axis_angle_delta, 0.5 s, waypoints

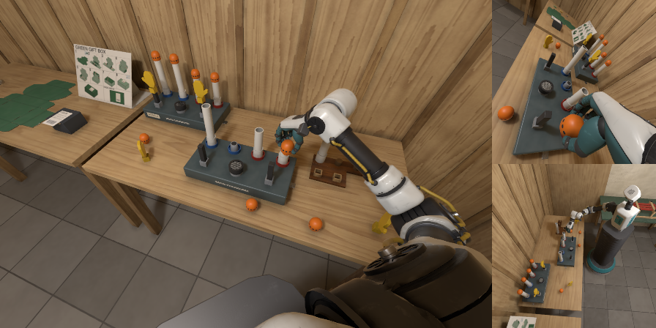R 464 -377 238, 0 1 -100, 95 32 0, 38, tips 15 20 124, 21 73 125, 4 72 125, -13 66 122, -27 69 109. Base. Head -25 48. Camera 64 -39 721, 60 -28 -75, -42 -91 0

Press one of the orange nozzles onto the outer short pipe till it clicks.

position: 7.0 -4.9 1.9; rotation: -0.09 0.10 -0.99 2.9; gripper: 2.3; thumb: 0.1 1.1 -0.2; index: 0.0 -0.7 -0.1; middle: 0.0 -0.3 -0.1; ring: 0.0 0.0 0.0; little: 0.0 0.0 0.0
base: 0.0 0.0 0.0
